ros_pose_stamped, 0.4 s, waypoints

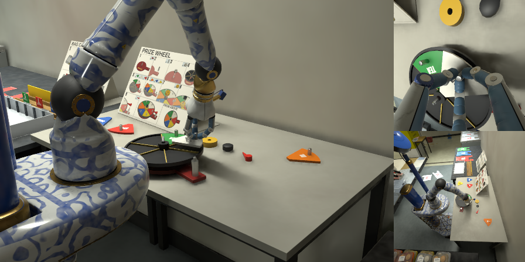R 506 75 90, 17 37 -91, -50 -77 -41, 8, tips 0 -11 146, 11 7 146, -10 7 146. Base. Camera -428 -812 576, 68 64 -35, 68 -73 -2
pose: {position: {x: 0.5059, y: 0.0752, z: 0.0896}, orientation: {x: -0.939, y: 0.272, z: -0.033, w: 0.207}}
gripper: {position: 0.0079}
thumb: {thumb_x: 0.0000, thumb_y: -0.0108, thumb_z: 0.1461}
index: {index_x: 0.0108, index_y: 0.0070, index_z: 0.1463}
middle: {middle_x: -0.0103, middle_y: 0.0066, middle_z: 0.1462}
base: {forward: 0.0000, left: 0.0000, turn_left: 0.000}

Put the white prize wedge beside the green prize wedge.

pose: {position: {x: 0.5052, y: 0.0766, z: 0.0843}, orientation: {x: -0.943, y: 0.262, z: -0.061, w: 0.198}}
gripper: {position: 0.0000}
thumb: {thumb_x: 0.0000, thumb_y: -0.0050, thumb_z: 0.1427}
index: {index_x: -0.0003, index_y: 0.0011, index_z: 0.1402}
middle: {middle_x: 0.0011, middle_y: 0.0016, middle_z: 0.1400}
